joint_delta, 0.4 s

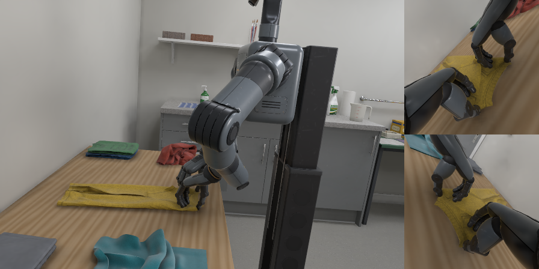R joints 5 55 -86 125 -32 -53 75, 258 -48 798, 4 2 -100, 85 52 5, 31, tips 16 22 124, 26 69 125, 6 69 125, -15 69 121. L joints 42 56 -123 126 -34 -66 112, 254 75 798, 5 -4 -100, -91 41 -6, 29, tips 17 -23 124, 25 -69 125, 6 -69 124, -15 -69 121. Torso joints 735. Base. Camera 277 1073 1277, -3 -97 -22, -100 2 9

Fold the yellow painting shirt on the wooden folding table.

R501496502490500505502484t500508500i499490500m500492500r500492500 L502499502496508504498484t500492500i499510499m500508500r500508500 B500500500
